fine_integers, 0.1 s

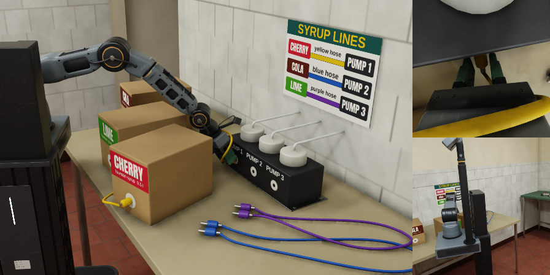R 20 -665 59, -1 -51 -86, -87 -41 25, 31. Base. Camera -1419 -468 751, 92 -8 -39, -8 -100 0
1952,-66529,5862,22847,-13470,3602,3142,0,0,0

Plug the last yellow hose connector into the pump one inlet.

1905,-65872,7050,22855,-13490,3578,3142,0,0,-1
